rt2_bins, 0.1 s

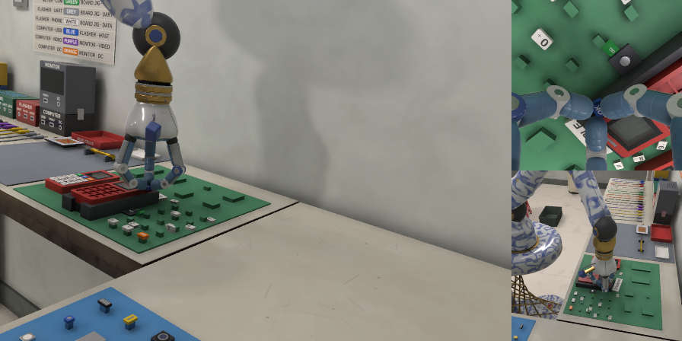R 449 -199 891, 1 -2 -100, -24 97 -2, 9, tips 0 -12 132, 11 6 132, -12 6 132. Base. Camera -83 -678 1122, 86 45 -24, 49 -86 13

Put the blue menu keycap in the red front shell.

0 122 137 130 128 128 137 255 128 128 128 128 128 128 128 128 128 128 128 128
